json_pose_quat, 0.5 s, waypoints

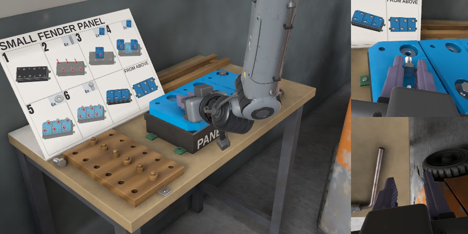R 288 -322 112, 0 0 -100, 17 -99 0, 40. L 196 191 91, 90 -35 -26, -36 -93 1, 20. Base. Camera -361 831 511, 60 -64 -48, -74 -68 -1
{"right": {"position": [0.288, -0.322, 0.112], "rotation": [0.001, -0.996, -0.086, -0.001], "gripper": 0.040}, "left": {"position": [0.196, 0.191, 0.091], "rotation": [0.116, 0.780, -0.141, 0.599], "gripper": 0.020}, "base": [0.000, 0.000, 0.000]}

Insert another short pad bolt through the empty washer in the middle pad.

{"right": {"position": [0.289, -0.321, 0.112]}, "left": {"position": [0.247, 0.129, 0.115], "rotation": [0.138, 0.913, -0.046, 0.382], "gripper": 0.000}}
